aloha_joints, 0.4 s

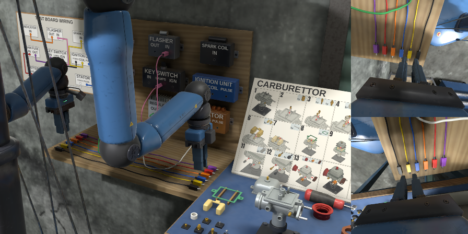R joints 10 -3 110 -5 -106 78, 409 -294 73, 0 -9 -100, 100 0 0, 17. L joints 8 -3 111 2 -108 83, 409 251 74, 0 -4 -100, -100 1 0, 17. Torso joints 737. Base. Camera -676 -776 677, 83 44 -36, 47 -88 2
[0.132, -0.055, 1.932, 0.038, -1.878, 1.444, 0.18, 0.177, -0.049, 1.921, -0.088, -1.853, 1.367, 0.18, 0.737, 0.000, 0.000, 0.000]

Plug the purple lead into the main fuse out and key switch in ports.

[-0.073, 0.058, 1.808, -0.272, -1.874, 1.563, 0.18, 0.001, 0.056, 1.796, -0.339, -1.836, 1.477, 0.18, 0.737, 0.000, 0.000, 0.000]
